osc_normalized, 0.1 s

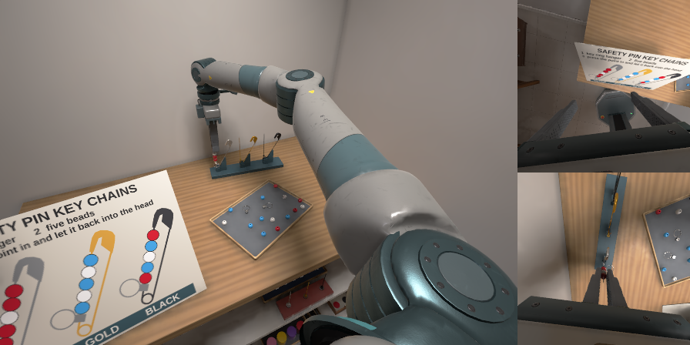R 742 -521 945, 0 0 -100, -85 52 0, 14. L 514 94 1172, 0 0 -100, 0 -100 0, 128. Base. Head -48 37. Camera 115 -66 1402, 54 -59 -60, -74 -67 0

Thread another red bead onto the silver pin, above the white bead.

[-0.002, -0.001, -0.003, 0.000, 0.000, 0.000, 0.83, 0.000, 0.000, 0.000, 0.000, 0.000, 0.000, -1.00, 0.000, 0.000, 0.000, 0.000, 0.000]
